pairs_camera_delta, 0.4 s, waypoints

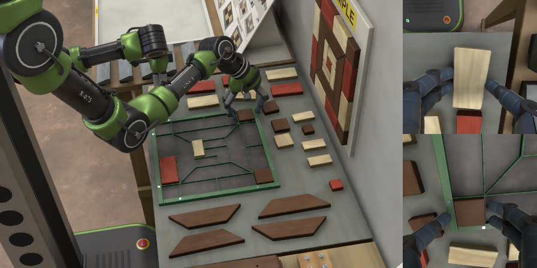R 126 -66 1608, 8 72 69, -99 15 -5, 52, tips 0 -35 145, 12 34 146, -12 34 146. L -117 -140 1727, 8 72 69, -3 -69 72, 40, tips 0 28 145, 12 -29 146, -12 -29 147. Base. Camera 1107, -8 -72 -69

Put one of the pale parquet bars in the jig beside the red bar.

R: position x=+38 y=-3 z=-30 grip=-1 thumb thumb_x=+0 thumb_y=+0 thumb_z=+0 index index_x=+0 index_y=+0 index_z=+0 middle middle_x=+0 middle_y=+0 middle_z=+0 | L: position x=-2 y=-1 z=-42 rotation rx=+0.7 ry=+7.3 rz=+7.0 grip=-15 thumb thumb_x=+0 thumb_y=-10 thumb_z=-2 index index_x=+0 index_y=+7 index_z=-2 middle middle_x=+0 middle_y=+7 middle_z=-2 | base forward=+0 left=+0 turn_left=+0.0
